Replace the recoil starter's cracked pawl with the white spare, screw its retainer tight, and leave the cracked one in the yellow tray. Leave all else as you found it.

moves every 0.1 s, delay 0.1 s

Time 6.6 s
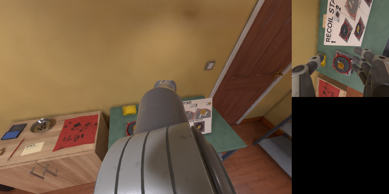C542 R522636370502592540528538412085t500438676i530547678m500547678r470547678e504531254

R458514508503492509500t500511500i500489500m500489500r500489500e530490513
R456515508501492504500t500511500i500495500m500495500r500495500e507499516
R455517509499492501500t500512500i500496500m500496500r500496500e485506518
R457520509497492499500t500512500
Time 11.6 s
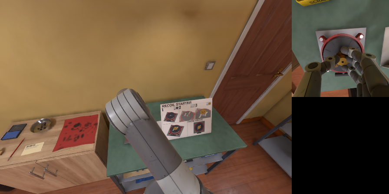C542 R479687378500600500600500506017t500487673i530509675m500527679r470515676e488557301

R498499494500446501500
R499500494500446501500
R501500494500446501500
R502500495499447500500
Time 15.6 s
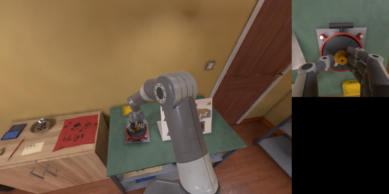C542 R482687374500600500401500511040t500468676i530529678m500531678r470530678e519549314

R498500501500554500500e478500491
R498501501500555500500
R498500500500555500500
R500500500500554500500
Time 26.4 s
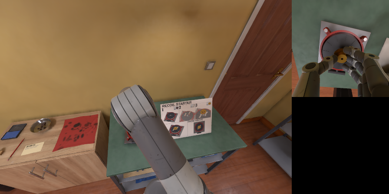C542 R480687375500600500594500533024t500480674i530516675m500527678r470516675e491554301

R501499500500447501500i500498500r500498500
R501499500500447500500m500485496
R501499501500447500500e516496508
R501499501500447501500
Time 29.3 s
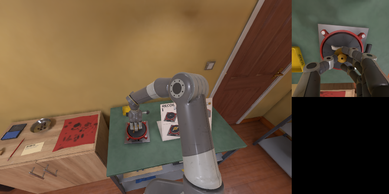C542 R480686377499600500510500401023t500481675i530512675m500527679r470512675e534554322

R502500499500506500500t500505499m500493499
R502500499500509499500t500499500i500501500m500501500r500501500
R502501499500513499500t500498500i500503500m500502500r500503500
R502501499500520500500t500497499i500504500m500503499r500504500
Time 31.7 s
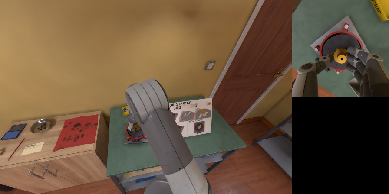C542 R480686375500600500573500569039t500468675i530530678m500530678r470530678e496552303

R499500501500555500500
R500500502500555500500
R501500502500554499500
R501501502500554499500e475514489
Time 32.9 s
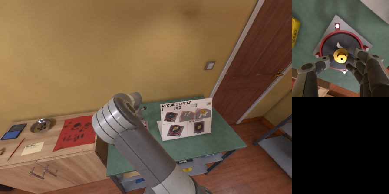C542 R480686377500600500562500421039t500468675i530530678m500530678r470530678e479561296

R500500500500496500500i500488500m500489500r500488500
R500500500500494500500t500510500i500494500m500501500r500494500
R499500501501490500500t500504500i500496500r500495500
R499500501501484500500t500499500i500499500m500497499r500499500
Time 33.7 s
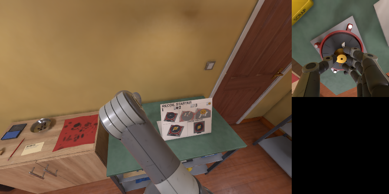C542 R480686376500600500593500463025t500479675i530515677m500527679r470516677e485557298

R501499499500448500500i500496499m500486496
R501499499500448501500m500484496
R502499500500447501500r500498500
R502499500500447501500t500514495i500499500
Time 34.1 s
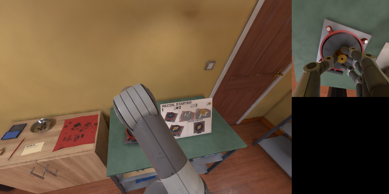C542 R480686375501600500590500543024t500481675i530509675m500528679r470510675e494552302

R501499500500447501500
R501499501500447501500
R501499501500447500500
R501499502500447500500t500512495i500501500r500501500
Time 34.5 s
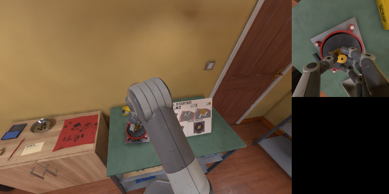C542 R481686375500600500530500595024t500481675i530508675m500528679r470509675e503550306

R501499502499448501500t500511495m500485496
R500499502499447501500t500510496r500502500
R500500502500447500500m500486496
R500499501500448500500t500511496e514501507
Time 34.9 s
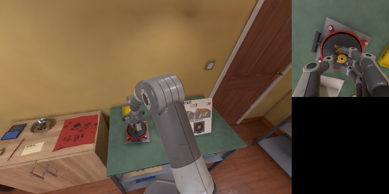C542 R481686375500600500451500587024t500480675i530509675m500527679r470510675e511549310

R500499501500447500500t500512495m500486496
R499500501500447500500t500513495m500485496r500499500
R499499501499447500500
R499499501499448500500
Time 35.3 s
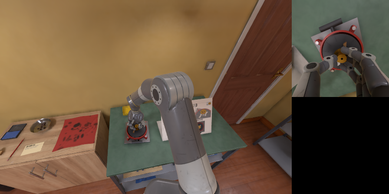C542 R482686376500600501403500523024t500480675i530509675m500527679r470510675e518549313

R499500501500448500500
R498499500500447500500
R498499500500447500500
R498500500500448500500
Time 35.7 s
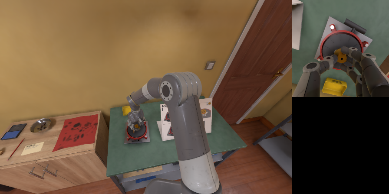C542 R482686377500600500417500445024t500480675i530509675m500527679r470510675e526551318

R499500500500448500500t500512496r500501501
R499499499500450500500
R499499499500459500500e507503505
R500500499500471500500t500511496m500486496
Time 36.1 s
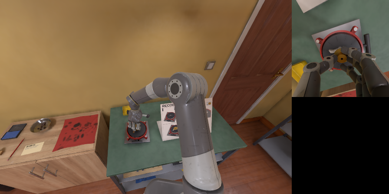C542 R481686377500600500482500402024t500480676i530509675m500527679r470510676e533553321

R500500499500485500500t500510496i500501501
hold
Rt500509496r500501500
Rm500487496
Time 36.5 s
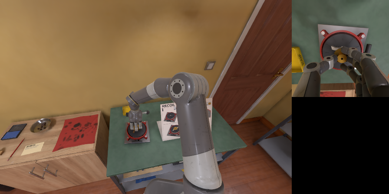C542 R481686377500600500510500400024t500480676i530510676m500527679r470511676e534554322

Rt500507497m500490497
R501500500500502500500t500502499m500497499
R501499500500505500500t500499500i500501500m500501500
R501499500500509500500t500498500i500502500m500502500r500502500
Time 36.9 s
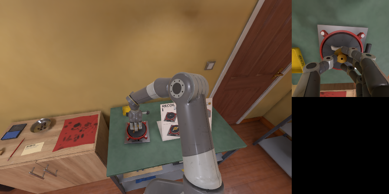C542 R481686377500600500506500400026t500478676i530511676m500528679r470512676e534554322

R501500500500513500500t500497500i500504500m500503500r500503500
R501500500500519500500t500496500i500505500m500504500r500505500
R501500499500527500500t500491500i500515501m500508499r500515501
R501500499500538500500i500515501m500504499r500515501
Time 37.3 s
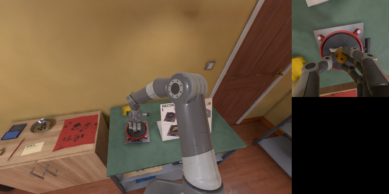C542 R481686377500600500482500402033t500475676i530515676m500532679r470515676e532553321

R501499499500548500500i500512501m500500499r500512501
R502499499500553499500t500497500i500506501m500495500r500506501
R502500498500554499500i500503501
R501500498500554500500m500497500
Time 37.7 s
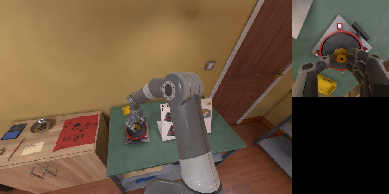C542 R482686377500600500419500441040t500469676i530529678m500532678r470529678e527551318

R501500498500555500500
R500500498500555500500
R499500498500555500500
R499499498500554500500
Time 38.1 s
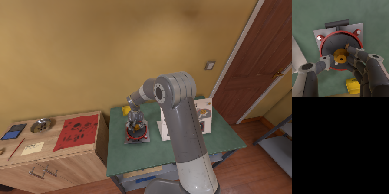C542 R482686376500600500403500522039t500468676i530530678m500530678r470530678e520549315

R500499499500554500500e480499490
R499500499500555500500
R498500499500555500500
R499500499500554500500
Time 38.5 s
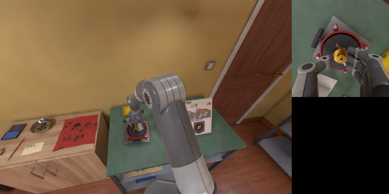C542 R481686375500600500453500588039t500468676i530530678m500530678r470530678e512549310

R499500500500554500500
R498500500500555500500
R498500500500555500500
R498500500500555500500
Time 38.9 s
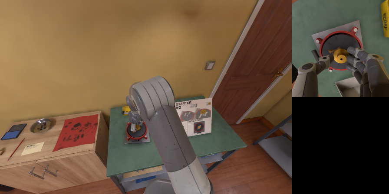C542 R480686375500600500536500593039t500468676i530530678m500530678r470530678e504550306

R499500501500554500500
R499500502500554500500
R499500502500555499500
R500500501500554499500
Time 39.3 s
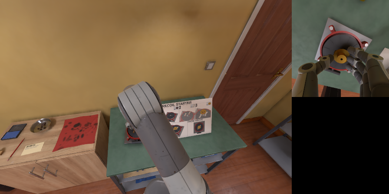C542 R480686376500600500597500523039t500468676i530530678m500530678r470530678e492553301

R500500501500554500500e477511490
R501501502500555500500
R500500502500553500500
R500500501500543500500
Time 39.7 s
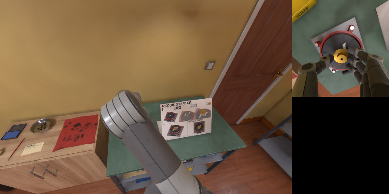C542 R480686377500600500582500442039t500468676i530530678m500530678r470530678e483558297

R501500500500530500500
R501500501500516500500
hold
R501500500
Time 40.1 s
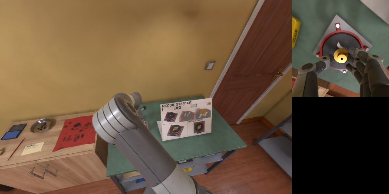C542 R480686377499600500562500421039t500468676i530530678m500530678r470530678e480560296

hold
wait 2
R500500500500499500500t500507500i500492500m500492500r500493500
R500500500500498500500t500512500i500488500m500487500r500489500
R500500500500496500500t500512500i500488500m500487500r500488500
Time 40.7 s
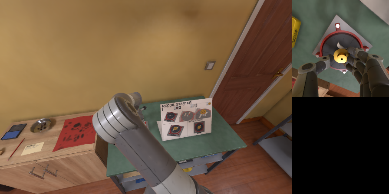C542 R480686377500600500563500422034t500471676i530526678m500528679r470527678e480560296

R500500500500494500500t500500499i500502500m500499499r500502500
R499501501500491500500t500501498i500503499m500497497r500503499
R499501501500484500500t500507495i500500498m500494496r500501498
R499500500501468500500t500512495i500495498m500491497r500496498
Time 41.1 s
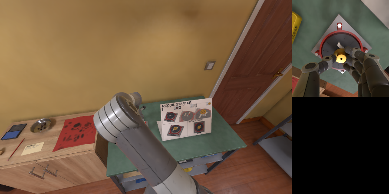C542 R480686376500600499572500430027t500477675i530523678m500527678r470523677e481559297

R500499500501454500500t500510496m500491497
R500499499500448500500t500511497i500495499m500487497r500494499
R500499499500447501500i500496499
R501499499500447501500m500486496
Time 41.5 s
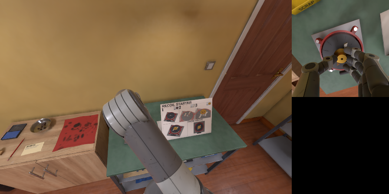C542 R480686376501600500600499493024t500480674i530517676m500527678r470518676e490554300

R501499500500447500500t500511496i500497499m500484496r500497499
R501499500500447500500r500498500
R501499500500447501500i500498500
R501499500500447501500t500512496r500499500
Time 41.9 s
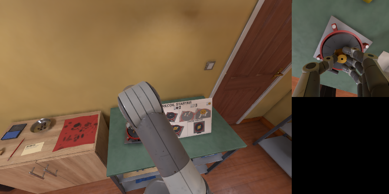C542 R480686375501600500580499560023t500480674i530514675m500527678r470515675e496552303

R501499501500447501500
R501499501500448501500
R501499501500447500500
R500499501500447500500
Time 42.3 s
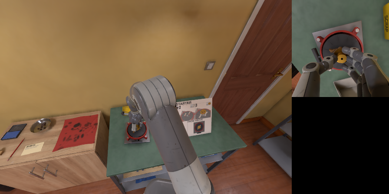C542 R481686375500600500511500599023t500480674i530513675m500527679r470514675e505549307

R500499502500447500500t500513495i500499500m500483496r500498500e515500508
R500499502499447500500
R500499501499447500500
R499500501500447501500
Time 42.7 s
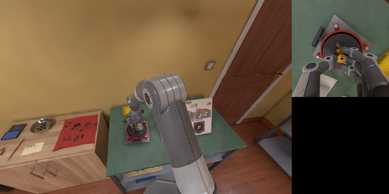C542 R482686375500600500427500568023t500480674i530512675m500527679r470513675e515549312

R500500501500448501500t500513495i500498500m500482495r500499500
R499500501500448500500
R499501501500447500500
R499500501499447500500
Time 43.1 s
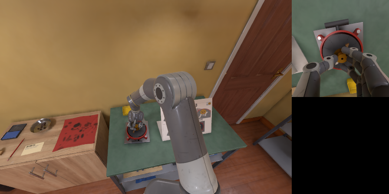C542 R482686376500600501400500493023t500481674i530511675m500527680r470512675e523550316

R499500501499448500500
R498500501500448500500m500480494
R498499500500448500500
R499499500500448500500e511504506
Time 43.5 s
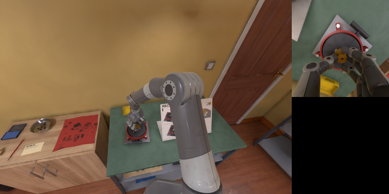C542 R481686377500600500430500429023t500481674i530510675m500527680r470512675e528551319

R499499500500450500500
R499499500500459500500
R500499500500471500500
R500497499500485500500
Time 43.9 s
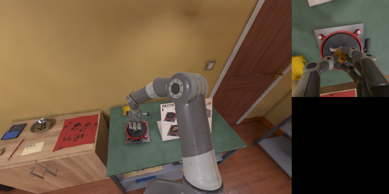C542 R481685377500600500496500400023t500481674i530510675m500527680r470512675e533553321

R500495500
R500494500
R500493500
R500492500
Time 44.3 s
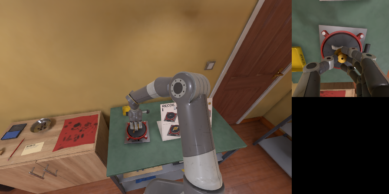C542 R481683377500600500509500400022t500482674i530510675m500527680r470512675e534553321

R500492500
R500492500t500511497m500480493
R500493500
R501495500
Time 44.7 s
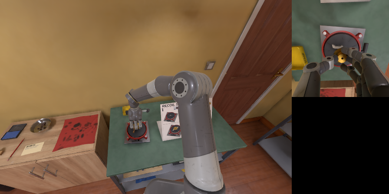C542 R481680377500600500509500400022t500482674i530510675m500527680r470512675e535551320

hold
R500500500t500510496m500482494
Rt500509497i500501501r500501501
R497500500t500507498m500483495
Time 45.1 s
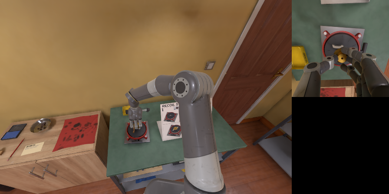C542 R481679377500600500509500400022t500482675i530510675m500527680r470512675e535551319

R485504499500504500500i500502501r500501501
R470509498500510500500t500507498
R455510498500516500500t500506497m500484495r500501500
R446508498500520500500t500506498i500501500m500485495
